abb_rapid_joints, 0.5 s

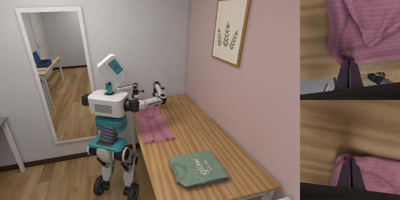R joints 82 39 -74 71 80 -97 89, 577 -290 56, 3 1 -100, -86 -51 -3, 3. L joints 80 -7 -73 69 73 -103 13, 467 -84 57, 2 1 -100, -86 -51 -3, 3. Torso joints 277. Base. Camera -1308 -825 1050, 86 28 -43, 30 -95 -3
T_ROB_R: MoveAbsJ [82.3,39.4,-73.8,70.5,80.2,-96.7,88.8], vmax, fine, tool0;
T_ROB_R: g_MoveTo 3.2;
T_ROB_L: MoveAbsJ [80.2,-6.7,-73.2,68.7,72.5,-103.1,12.7], vmax, fine, tool0;
T_ROB_L: g_MoveTo 3.5;
Set_torso [277.0];
Set_base [0.0,0.0,0.0];

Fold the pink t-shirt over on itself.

T_ROB_R: MoveAbsJ [85.1,43.9,-72.3,79.5,79.9,-98.8,93.1], vmax, fine, tool0;
T_ROB_R: g_MoveTo 1.2;
T_ROB_L: MoveAbsJ [84.0,-3.8,-71.9,75.1,77.7,-102.4,16.4], vmax, fine, tool0;
T_ROB_L: g_MoveTo 2.2;
